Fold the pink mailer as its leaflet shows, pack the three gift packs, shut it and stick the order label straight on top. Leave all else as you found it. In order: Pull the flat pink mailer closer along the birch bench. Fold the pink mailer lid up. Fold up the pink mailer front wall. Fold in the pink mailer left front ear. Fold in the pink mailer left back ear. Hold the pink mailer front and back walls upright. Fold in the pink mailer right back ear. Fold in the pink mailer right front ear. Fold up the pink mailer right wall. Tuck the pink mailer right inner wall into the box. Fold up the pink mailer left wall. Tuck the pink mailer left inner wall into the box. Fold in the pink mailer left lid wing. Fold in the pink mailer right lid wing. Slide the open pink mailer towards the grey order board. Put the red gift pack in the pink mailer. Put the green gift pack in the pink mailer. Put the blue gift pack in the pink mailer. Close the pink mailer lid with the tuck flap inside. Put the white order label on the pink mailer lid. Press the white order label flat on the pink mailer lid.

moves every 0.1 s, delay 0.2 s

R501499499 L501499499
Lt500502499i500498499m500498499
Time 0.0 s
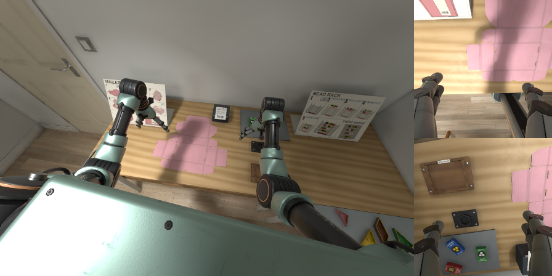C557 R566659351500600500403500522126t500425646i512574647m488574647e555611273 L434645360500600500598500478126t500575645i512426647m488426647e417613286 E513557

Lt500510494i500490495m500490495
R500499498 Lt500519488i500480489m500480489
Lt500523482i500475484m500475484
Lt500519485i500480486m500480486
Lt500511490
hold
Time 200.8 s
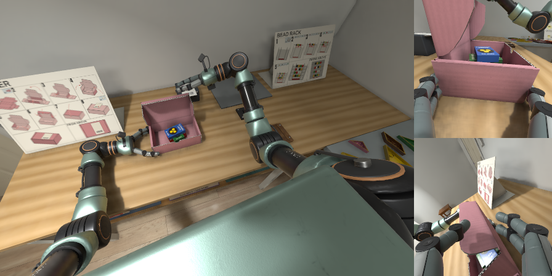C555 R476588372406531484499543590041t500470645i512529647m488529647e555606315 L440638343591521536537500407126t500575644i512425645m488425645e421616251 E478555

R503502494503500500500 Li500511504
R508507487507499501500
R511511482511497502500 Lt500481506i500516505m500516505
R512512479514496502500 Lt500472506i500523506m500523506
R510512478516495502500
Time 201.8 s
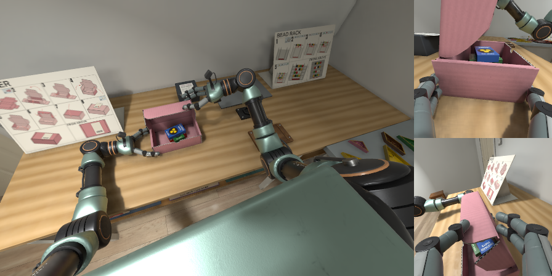C555 R483596358406531486487505599043t500470646i512529647m488530647e567616301 L440638343591521536537500407126t500574645i512425645m488425646e421615251 E478555

R503520485517494502500m500498500 Lt500489504i500509503m500510503
R502523488517494502500
R501525492516494503500 Lt500490503i500508503m500509503
R500526496516494503500t500501500
R498526500517494502500m500497499 Li500509503
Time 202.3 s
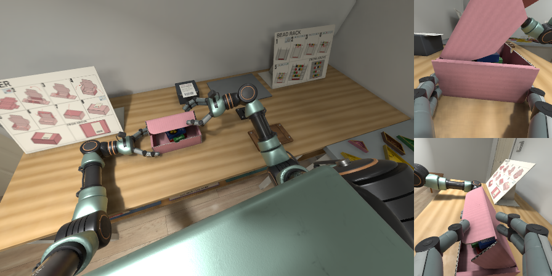C555 R484606350406531486477473593044t500469646i512529647m488530647e571620292 L440638343591521536537500407126t500575644i512425645m488425645e421615251 E478555

R497524504518495502500t500502499 Lm500510503
R497520503516495502500t500503499
R499516499513496501500m500498500
R500511497 Lt500491503i500508503m500509503
R501507498497501499500t500503500 Lt500492503i500507503
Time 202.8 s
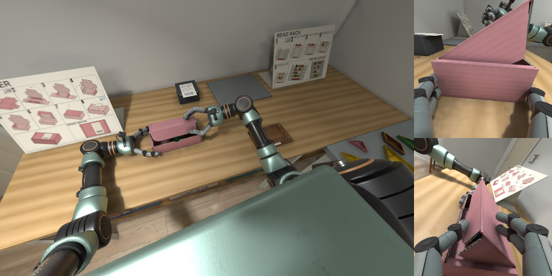C555 R484617350406530485470446578043t500469645i512529647m488529646e569622288 L440638343591521536537500407126t500574644i512424645m488425645e421616251 E478555

R500504500493503499500t500504500 Lt500493503
R500502501495502499500t500503500i500499500m500498500 Li500507503m500508503
Rt500506498i500496499m500495499 Lt500487504i500513505m500513505
Rt500510498i500493499m500492499 Lt500478505i500520506m500521506
Rt500512497i500492498m500490498 Lt500469506i500527507m500528507
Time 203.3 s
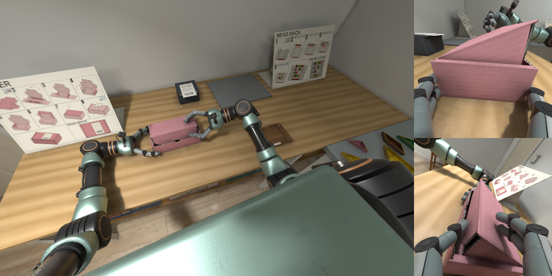C555 R484620349406531486471447580045t500468646i512529647m488531647e570623287 L440638343591521536537500407126t500574645i512423644m488424645e421616251 E478555

Rt500511498i500495499 Li500527507m500529507
Rt500507499i500499500m500492499
Rt500503499i500502500m500494499 Lt500477505i500521506m500523506
Rt500501500i500504501m500495500 Lt500481505i500517506m500519506
R500501500t500499500i500504501m500497500 Lt500486504i500514505m500516505
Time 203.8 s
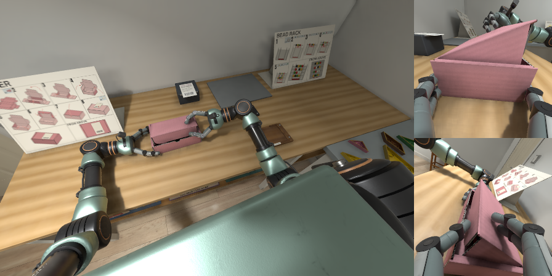C555 R484620349406531486471447580038t500471645i512522645m488531646e570623287 L440638343591521537537500407126t500572645i512424645m488424645e421616251 E478555

R502502497493502499500i500504501 Lt500486504i500515505
R504503493486503498500m500497500 Lt500478505i500522506m500523506
R504507493487503498500m500495499 Lt500475505i500524506m500525506
R503510495492502498500t500506499i500498500m500492499 Lt500473505i500524506m500526506
R502513496t500507498i500496499m500491498 Lt500477506i500519506m500521506
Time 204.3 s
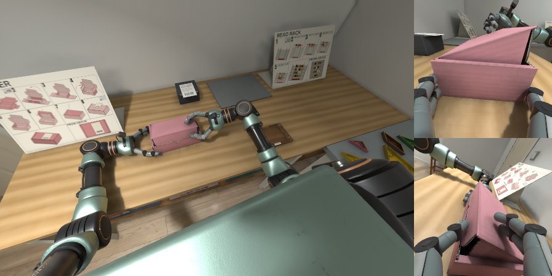C555 R485621347406530485472457586044t500469645i512526646m488533647e571623285 L440638343591521536537500407126t500573645i512424645m488425645e421616251 E478555

R501513498t500505499i500497500 Lt500482505i500514505m500517505
R501510499t500502500i500499500m500492499 Lt500487504i500511504m500513504
Rm500493499 Lt500489504i500510504m500512504
R500508501t500499501i500501500 Li500512504m500513504
Ri500502500m500493499 Lt500482505i500517505m500518505
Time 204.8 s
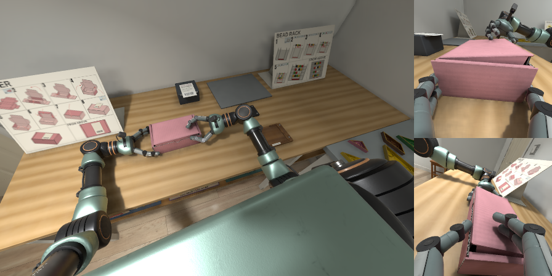C555 R485624346406530484473460588038t500474644i512524646m488534647e571624284 L440639344591521536537500407126t500574645i512424645m488425645e421615252 E478555

Rt500499500 Lt500472505i500524506m500525506
Li500522506
Rt500501500 Lt500479505i500516505m500518505
Rt500501500i500501500 Lt500492503i500506503m500507503
Rm500496499 Lt500501500i500499500m500499500
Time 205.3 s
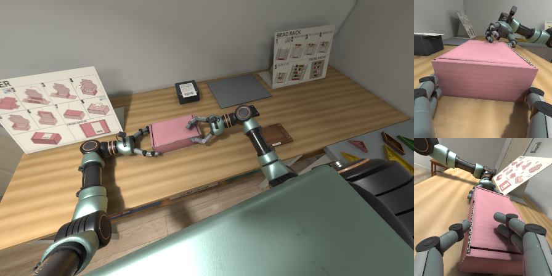C555 R485626346406531484473461588041t500470645i512526646m488532647e571624283 L440638343591521536537500407126t500573645i512425645m488425645e421615251 E478555

Rm500496500 Lt500502500i500498500m500498500
Lt500503499i500498499m500498499
Lt500504499i500497499m500497499
Rt500501500 Lt500509495i500493495m500492495
Lt500507496i500494497m500494497
Li500497498
Lm500499500
Lm500501500
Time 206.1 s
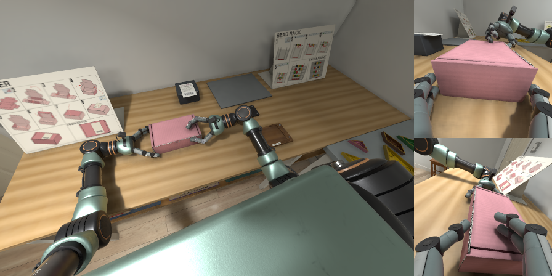C555 R485626346406531484473461588042t500470645i512526646m488531647e571624283 L440638343591521536537500407126t500584640i512416641m488417641e421615251 E478555

Li500501500
hold
Lt500499501
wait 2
L499499499
L489498496
R500500500 L475495492500501500500
R500494499 L466485490
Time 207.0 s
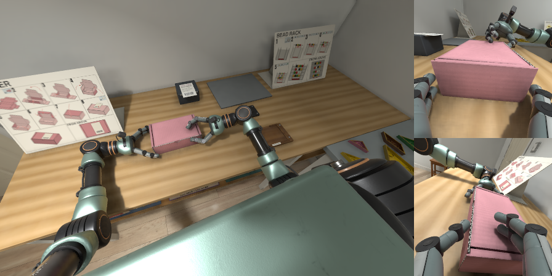C555 R485626346406531484473461588042t500470645i512526646m488531647e571624283 L440638343591521536537500407126t500584641i512417641m488417641e420615251 E478555

R502487499 L467473490500501500500
R513478501500501500500t500499500i500503500m500499499 L474467491
R527472503t500499500 L483468493
R533477505m500501500 L493479496
R521488504
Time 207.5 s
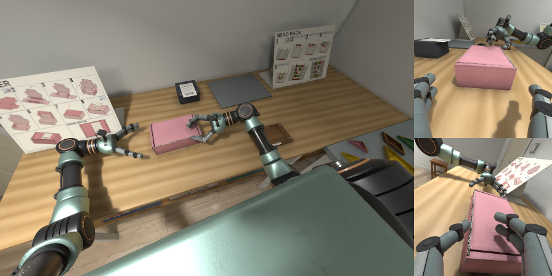C555 R489620346406531485473461588040t500470645i512527646m488528647e580621286 L425627339591521535536500407126t500584641i512417641m488417641e411611249 E478555

hold
hold
R499499499
hold
hold
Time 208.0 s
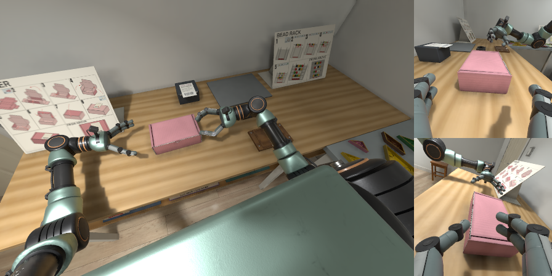C555 R496616348406531485473461588042t500470645i512529646m488529647e586618287 L423624338591521535535500406126t500584641i512417641m488417641e410611249 E478555

R514494503 L500498499
R526490506
R522492504
hold
R500499499 L500499498
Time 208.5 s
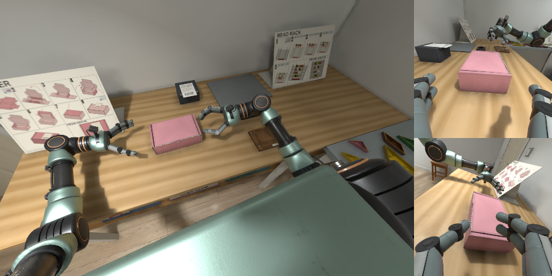C555 R503613350406531485473461588042t500470645i512529646m488529647e594613289 L423624338592521535535500406126t500584641i512417641m488417641e409611249 E478555

hold
hold
R502499518512502500500t500504500i500497500m500495500 L503486489512506508500t500495503i500503502m500503502
R503499536523503501500t500505500i500496500 L505474479523512516500t500487505i500511506m500511506
R503499544528502500500 L505469474527515519500i500511505m500511505
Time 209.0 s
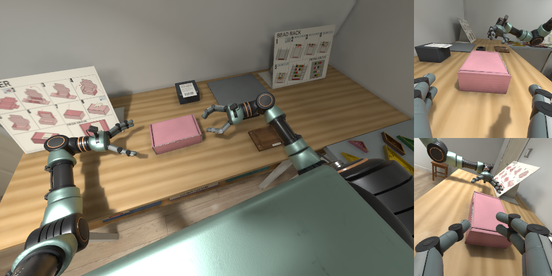C555 R503613350406531486473460588042t500470645i512529646m488529647e593613290 L423623338592521534535502406126t500584641i512417641m488417641e409611248 E478555

R502500543529503500500i500499500 L505469474527516518500t500490503i500511504m500511504
R502500544530503500500t500509497i500494499m500493498 L505469473527516519500t500496500i500510501m500510501
R503500544529503500500t500502499i500499500m500498499 L506468473528516519500t500498500i500513500m500513500
R503500545529503500500t500499500i500499500m500501500 L506468473528516519500t500498500i500512500m500512500
R501502545529503500500i500501501m500503501 L506469473527516518500t500493500i500512500m500512500
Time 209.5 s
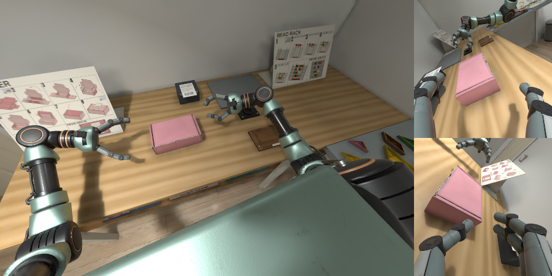C555 R505613374405532507478421557028t500478644i512524646m488522646e586612298 L426608324589539524499554416120t500570646i512432647m488432647e405612241 E478555

R499505546529503500500 L506469473527516518500t500490500i500512500m500512500
R495508544527504500500 L506469473527515518500t500490500i500512500m500512500
R486518535520503500500 L506469473527515518500t500491500i500512500m500512500
R478525524512502500500 L506472474525515517500t500492500i500512500m500512500
R483518511506501500500 L503482484515509510500t500492500i500512500m500512500
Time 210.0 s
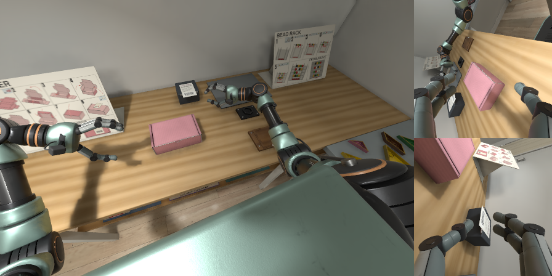C555 R503616399406523526480403513032t500475645i512525647m488524647e573610307 L429592310578557525456579457091t500559646i512451646m488451647e396608235 E478555

R493507503 L501493494t500491500i500512500m500512500
L501499499501501500500t500490500i500512500m500512500
Lt500489500i500505500m500505500
Lt500490500i500505500m500505500
L500499498t500490500
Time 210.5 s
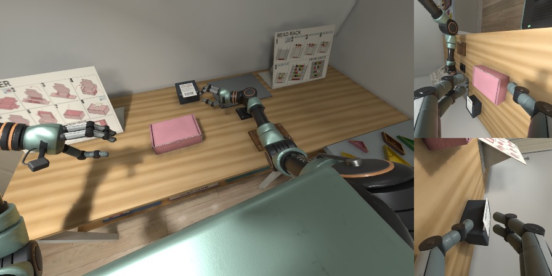C555 R498623404406520528480402506032t500475645i512524647m488524647e568610309 L430586305573562528442578478062t500547646i512467647m488467647e393606233 E478555

Lt500488500
R500498498 Lt500494499i500506499m500506499
Lt500497500i500501500m500501500
Lt500495499i500504500m500504500
R500499499 Lt500497500i500498500m500498500
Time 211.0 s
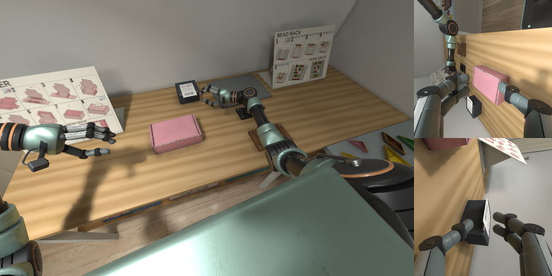C555 R498623404406520528480402506032t500475645i512524647m488524647e568610309 L430586305573562528442579478043t500533645i512472646m488472646e393606233 E478555

Lt500498500
Li500498500
R493500501
R481503505
R472504508
R469502509
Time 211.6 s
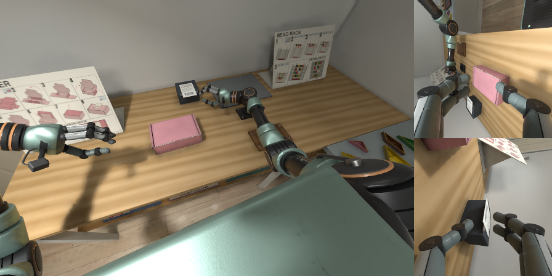C555 R496623404406520528480402506032t500475645i512524647m488524647e564610310 L430586305573562528442578478042t500530645i512471646m488471646e393606233 E478555

R472500507
R479499505
R487499503 L501499499
hold
hold
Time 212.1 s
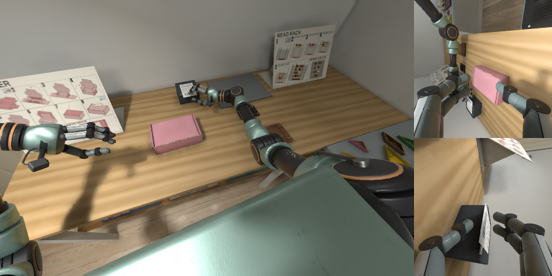C555 R482625408406520528481402506032t500475645i512524647m488524647e554606314 L430586305573562528442579478042t500530645i512471646m488471646e393606233 E478555

hold
R501498499
hold
Rt500504500i500495500m500495500
hold
Ri500495500m500495500
Rt500504501i500495500m500495500
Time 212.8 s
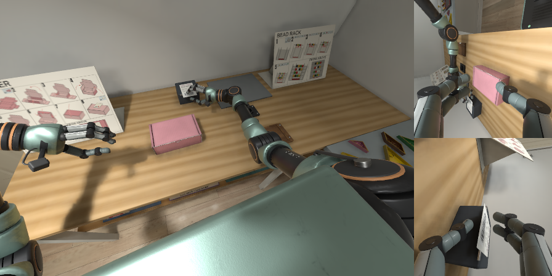C555 R481625409406521528480402506029t500477645i512523647m488522647e554606314 L430586305573562528442579478042t500530645i512471646m488471646e393606233 E478555

Rt500504501i500495500m500495500
Rt500504500i500495500m500495500
Rt500506500i500495500m500495500
Rt500506500i500495500m500495500
Rt500505500i500495500m500495500
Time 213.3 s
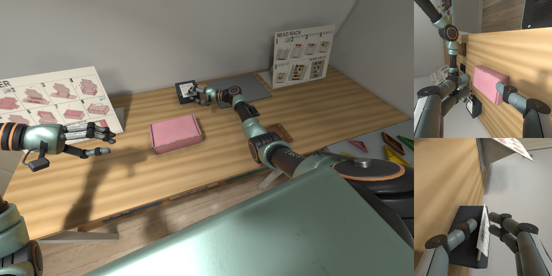C555 R481625409406520528480402506016t500482646i512516647m488515647e554606314 L430586305573562528442579478042t500530645i512471646m488471646e393606233 E478555

Rt500505500i500495500m500495500
Rt500506500i500495500m500495500
Ri500494500m500495500
Rt500505500i500495500m500495500
Rt500504498i500496498m500497498
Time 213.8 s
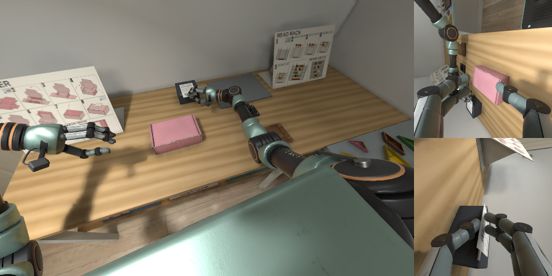C555 R481625409406520528480402506001t500491646i512509647m488508647e554606314 L430586305573562528442579478042t500530645i512471646m488471646e393606233 E478555

Rt500509496i500494497m500494497
Rt500513493i500491495m500491495
R500497499
R501493500t500512494i500490496m500490496
R500489501
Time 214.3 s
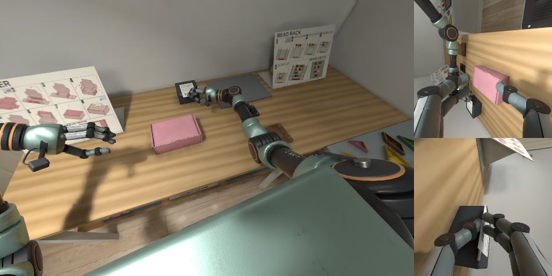C555 R481625409406520528480402506000t500493645i512507646m488506646e554606314 L430586305573562528442579478042t500530645i512471646m488471646e393606233 E478555

R500487502
R500487503
R499488503
R499485502
R499481501
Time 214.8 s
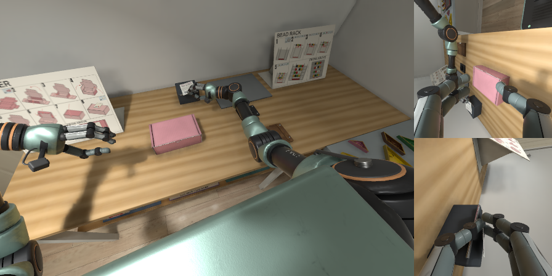C555 R481619410406520528480402506000t500493645i512506647m488506646e553605316 L430586305573562528442579478042t500530645i512471646m488471646e393606233 E478555

R500475501
R501470500
R501473499
R500486499
hold
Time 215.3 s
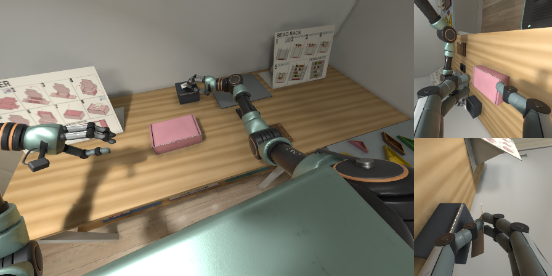C555 R480608411406521528480402506000t500493645i512506647m488506646e554603317 L430586305573562528442579478042t500530645i512471646m488471646e393606233 E478555

hold
hold
R492497478497499501500
R483495458494498501500
R479495448492498501500
